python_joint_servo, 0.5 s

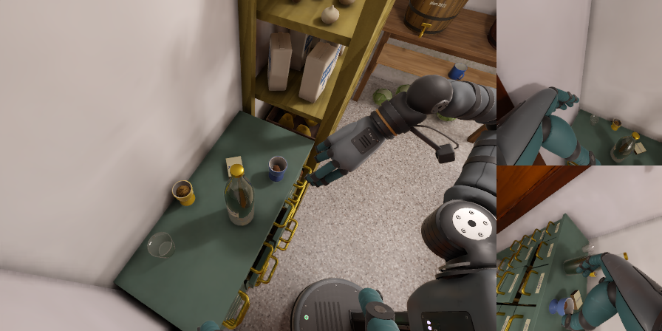R joints 79 131 -45 134 127 -64 -41, 263 -335 1163, 33 -25 -91, 71 70 6, 75, tips 15 2 124, 24 91 126, 6 92 125, -10 40 66, -21 39 59. L joints 169 15 -118 73 -42 66 -99, 393 -51 1443, 16 -63 -76, -97 -23 -2, 96, tips 15 12 123, 21 -106 124, 4 -106 125, -13 -107 122, -28 -104 102. Torso joints 758. Camera 422 -57 1654, 2 -50 -87, -100 -1 -1
right.servo_j([1.384, 2.285, -0.788, 2.332, 2.224, -1.120, -0.717])
right.gripper.move(0.075)
right.move_thumb(0.015, 0.002, 0.124)
right.move_index(0.024, 0.091, 0.126)
right.move_middle(0.006, 0.092, 0.125)
right.move_ring(-0.010, 0.040, 0.066)
right.move_little(-0.021, 0.039, 0.059)
left.servo_j([2.951, 0.267, -2.055, 1.270, -0.730, 1.156, -1.730])
left.gripper.move(0.096)
left.move_thumb(0.015, 0.012, 0.123)
left.move_index(0.021, -0.106, 0.124)
left.move_middle(0.004, -0.106, 0.125)
left.move_ring(-0.013, -0.107, 0.122)
left.move_little(-0.028, -0.104, 0.102)
torso.move(0.758)

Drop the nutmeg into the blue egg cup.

finish()
